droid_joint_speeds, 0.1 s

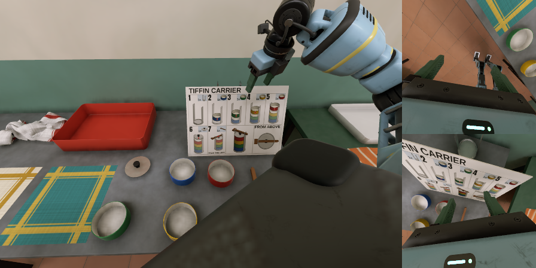R joints 104 81 -60 112 -97 103 34, 436 -482 321, 27 -15 -95, -13 -98 11, 66. L joints -2 123 23 127 -66 70 -134, 371 334 259, 0 0 -100, 0 -100 0, 110. Torso joints 455. Base. Head -35 45. Camera 151 -47 573, 58 -41 -71, -57 -82 0

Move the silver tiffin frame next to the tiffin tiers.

[-0.03, -0.09, 0.02, -0.15, -0.13, 0.00, 0.62, 0.43, 0.00, 0.00, 0.00, 0.00, 0.00, 0.00, 0.00, 0.00, 0.000, 0.000, 0.000, 0.00, 0.00, 0.00]
